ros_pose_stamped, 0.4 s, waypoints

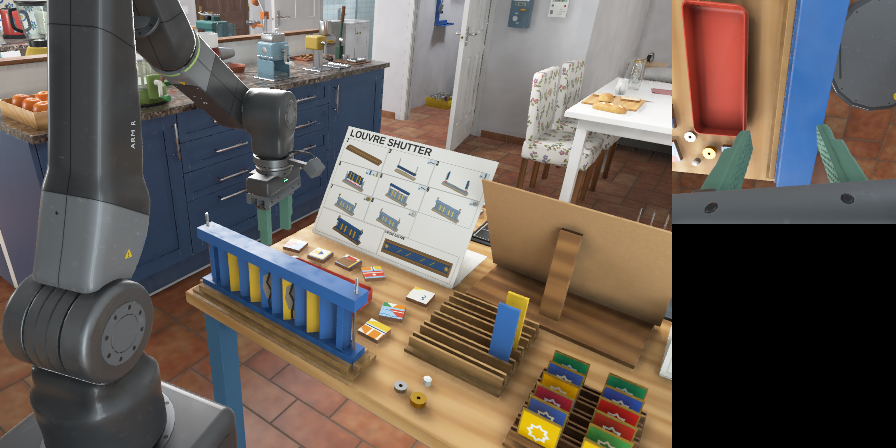R 468 -20 996, 1 0 -100, -100 3 -1, 58. Base. Camera -245 -451 1429, 82 35 -45, 41 -91 3
pose: {position: {x: 0.4677, y: -0.0203, z: 0.9955}, orientation: {x: -0.697, y: 0.717, z: -0.002, w: 0.003}}
gripper: {position: 0.0581}
base: {forward: 0.0000, left: 0.0000, turn_left: 0.000}

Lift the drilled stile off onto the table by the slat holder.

pose: {position: {x: 0.4437, y: -0.0292, z: 0.9808}, orientation: {x: -0.619, y: 0.786, z: 0.001, w: 0.001}}
